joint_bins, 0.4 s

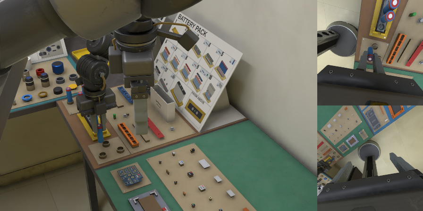R joints 120 18 -95 131 -74 24 -154, 372 -107 457, 0 0 -100, 0 -100 0, 110. L joints 58 60 -113 124 -52 -40 74, 261 357 80, 0 0 -100, 93 36 0, 17. Torso joints 920. Base. Camera 350 -723 868, 8 83 -55, 99 -10 -1

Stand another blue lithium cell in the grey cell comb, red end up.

128 129 128 128 128 128 127 255 125 161 133 119 145 147 84 16 128 128 128 128
